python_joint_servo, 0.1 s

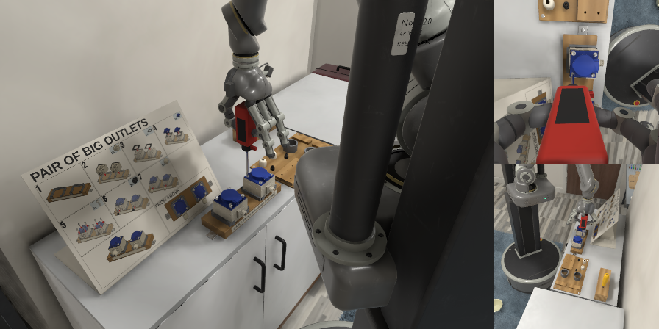R joints -72 27 -45 124 18 48 130, 435 259 220, -3 -1 -100, -72 -69 3, 35, tips 0 -35 157, 30 95 177, 0 24 157, -30 95 176. Torso joints 779. Base. Camera -335 336 674, 81 -8 -58, -10 -99 -1
arm.servo_j([-1.251, 0.467, -0.782, 2.156, 0.306, 0.846, 2.262])
arm.gripper.move(0.035)
arm.move_thumb(0.000, -0.035, 0.157)
arm.move_index(0.030, 0.095, 0.177)
arm.move_middle(0.000, 0.024, 0.157)
arm.move_ring(-0.030, 0.095, 0.176)
torso.move(0.779)
base.move(0.000, 0.000, 0.000)

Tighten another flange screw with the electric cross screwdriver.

arm.servo_j([-1.242, 0.483, -0.773, 2.156, 0.329, 0.837, 2.268])
arm.gripper.move(0.020)
arm.move_thumb(0.000, -0.015, 0.149)
arm.move_index(0.030, 0.094, 0.177)
arm.move_middle(0.000, -0.005, 0.141)
arm.move_ring(-0.030, 0.094, 0.176)
